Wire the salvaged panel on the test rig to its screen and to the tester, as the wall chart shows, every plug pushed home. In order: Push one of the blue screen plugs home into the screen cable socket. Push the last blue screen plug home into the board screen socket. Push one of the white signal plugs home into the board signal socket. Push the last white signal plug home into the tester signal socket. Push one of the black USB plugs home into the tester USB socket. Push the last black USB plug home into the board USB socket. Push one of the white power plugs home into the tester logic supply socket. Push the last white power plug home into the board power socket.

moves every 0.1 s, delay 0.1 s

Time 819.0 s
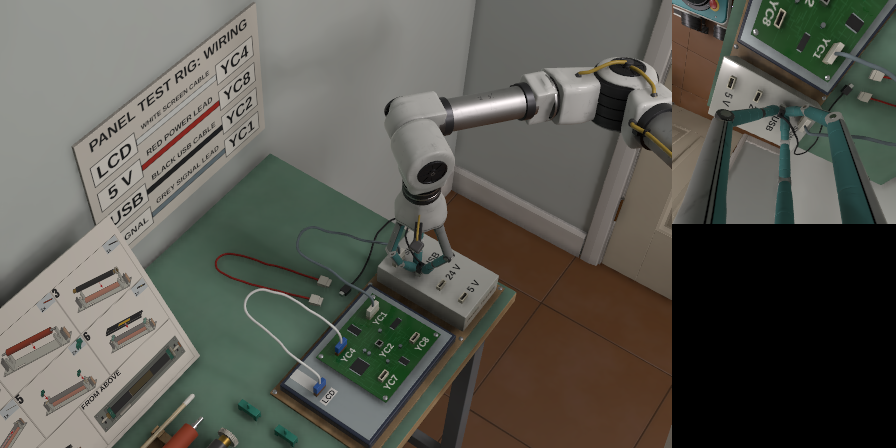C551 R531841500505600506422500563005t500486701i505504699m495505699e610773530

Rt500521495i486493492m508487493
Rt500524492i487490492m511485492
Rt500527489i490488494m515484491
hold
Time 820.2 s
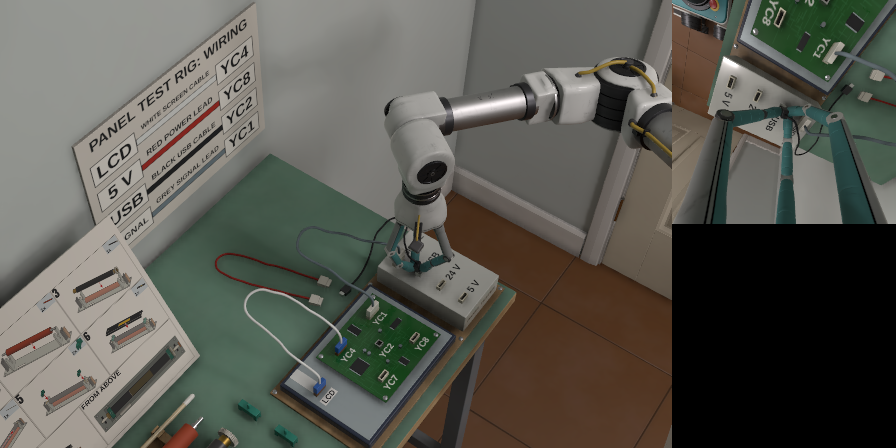C551 R531841500505600506422500563006t500490698i510505701m501507700e610773530

Rt500501501i492495495m495493497
Rt500503500i492496496m490490496
Rt500506499i493497497m485488496
Rt500513497i493496498m490486495
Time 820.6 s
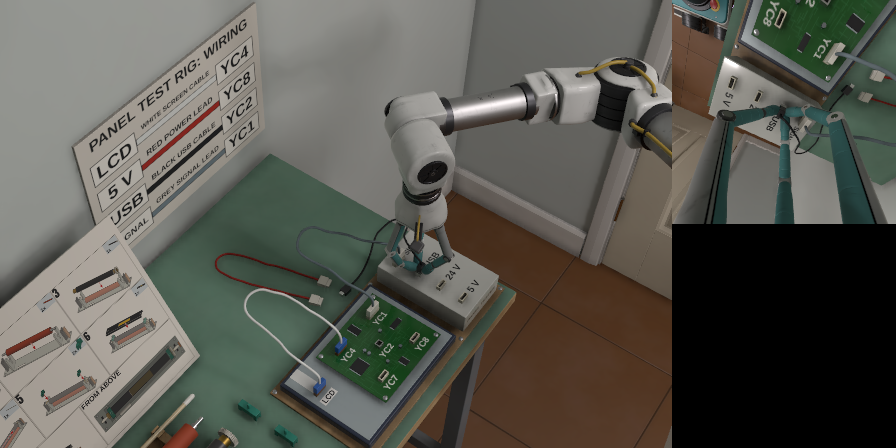C551 R531841500505600506422500563007t500485702i504504698m492501697e610773530

Rt500519495i494494498m497488497
Rt500523492i494491497m508496500
hold
hold
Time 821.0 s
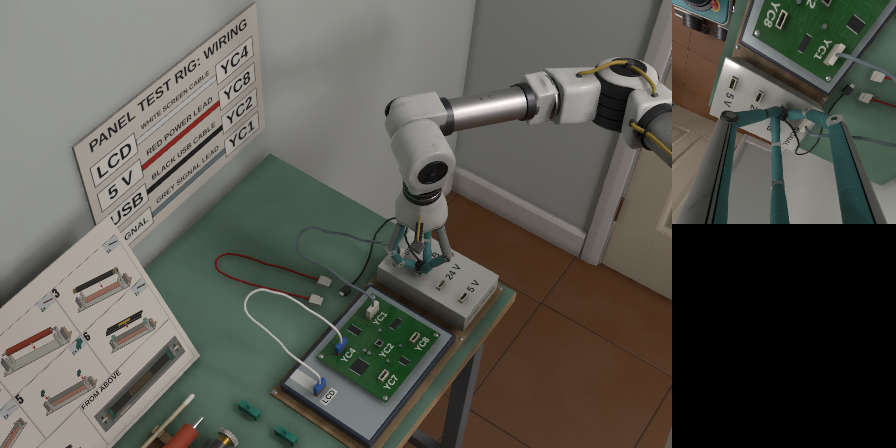C551 R532841500505600506422500563008t500492700i504509700m490492696e610773530

Rt500500499i499488497m507510502
Rt500499499i497481494
R499500500t500499498i496475491
Rt500502498i491474489m510513500
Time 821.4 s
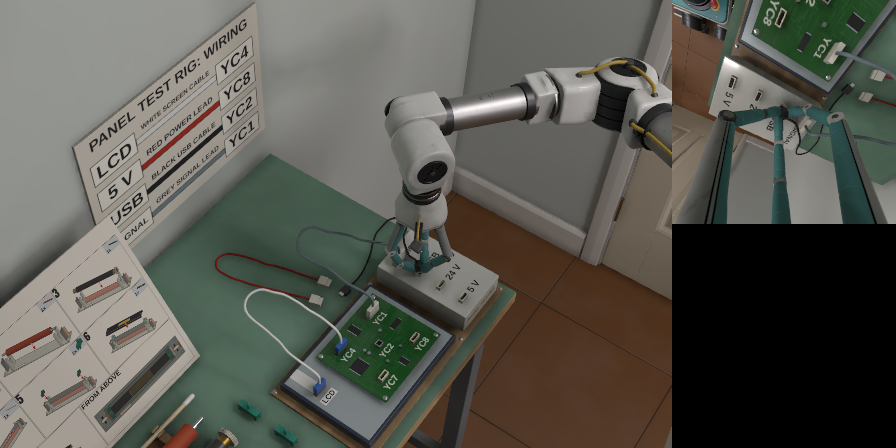C551 R531841501505600506422500563009t500488700i510503699m492495698e610773530

Rt500506498i484476488m513517500
Rt500510498i478482488m513517499
hold
Rt500508500i480511498m494491500
